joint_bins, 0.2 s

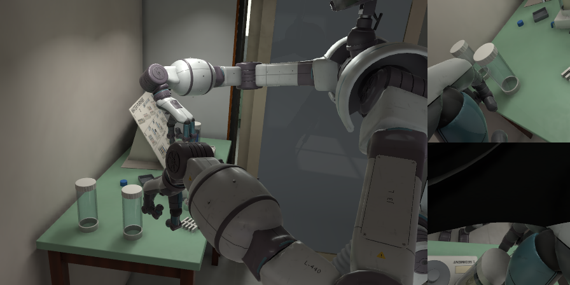R joints 95 42 -78 92 115 -101 -99, 624 -163 203, -1 -1 -100, -89 46 0, 39, tips 22 17 153, 21 99 155, 9 55 93. L joints 36 60 -24 129 55 -67 15, 561 250 134, 0 0 -100, -85 53 0, 18, tips 24 -31 133, 25 -86 136, 9 -54 93. Torso joints 498. Base. Camera 315 1029 663, 15 -93 -34, -98 -18 6

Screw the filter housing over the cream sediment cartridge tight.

127 130 129 128 130 131 132 73 128 132 128 128 124 128 128 128 128 128 128 128 128 128 127 128 39 128 128 128 128 128 128 128 128 128 128 128 128 128
